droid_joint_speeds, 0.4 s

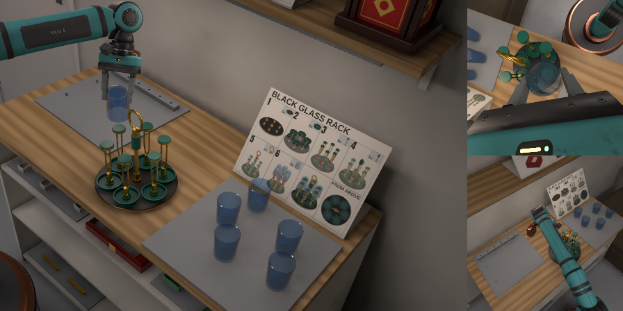R joints 30 4 84 -22 109 -53, 520 -351 271, -43 -16 -89, -34 94 -1, 61. Base. Camera -449 -1083 1064, 73 27 -63, 43 -90 11

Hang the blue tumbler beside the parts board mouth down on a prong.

[-0.04, 0.02, 0.09, -0.15, 0.02, 0.00, 0.54, 0.000, 0.000, 0.000]
